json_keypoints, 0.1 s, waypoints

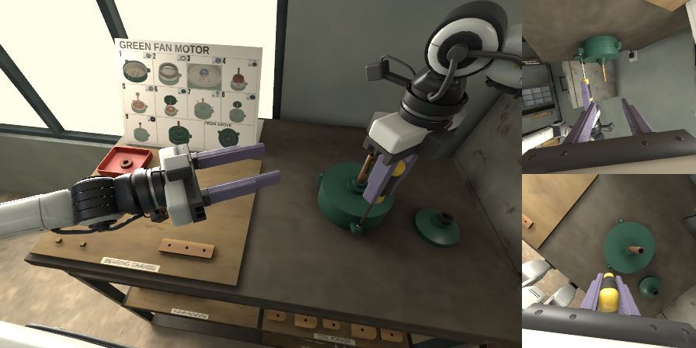R 459 -138 174, -1 -1 -100, 63 -78 1, 29. L 438 72 224, 54 -84 -6, 84 54 0, 60. Base. Head 12 49. Camera 146 16 535, 64 14 -75, 21 -98 0
{"right": {"points": [459.8, -136.5, 294.4, 443.8, -118.9, 174.3, 474.5, -156.9, 174.5]}, "left": {"points": [373.1, 172.3, 231.5, 471.4, 93.1, 224.5, 404.3, 50.0, 224.5]}, "base": [0.0, 0.0, 0.000], "head": [0.210, 0.851]}

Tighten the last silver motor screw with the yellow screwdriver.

{"right": {"points": [460.0, -137.5, 292.4, 452.6, -130.3, 172.4, 465.6, -145.5, 172.4]}, "left": {"points": [373.3, 171.5, 230.9, 471.7, 92.3, 224.0, 404.7, 49.2, 224.0]}, "base": [0.0, -0.1, 0.000], "head": [0.205, 0.848]}
